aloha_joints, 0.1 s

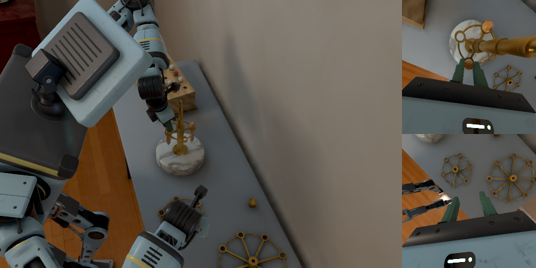R joints 110 54 -76 114 99 -75 -19, 478 -170 223, 9 42 -90, 98 -21 0, 46. L joints -24 132 49 141 85 -72 122, 379 241 183, 21 14 -97, 57 -82 1, 20. Torso joints 404. Base. Camera 481 -730 1220, 1 67 -74, 100 3 5
[-0.427, 2.300, 0.859, 2.455, 1.480, -1.255, 2.123, 0.18, 1.928, 0.947, -1.325, 1.998, 1.720, -1.314, -0.324, 0.42, 0.404, 0.000, 0.000, 0.000]

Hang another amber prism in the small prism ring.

[-0.463, 2.314, 0.835, 2.456, 1.424, -1.233, 2.153, 0.30, 1.927, 0.947, -1.325, 1.998, 1.720, -1.313, -0.325, 0.42, 0.405, 0.000, 0.000, 0.000]
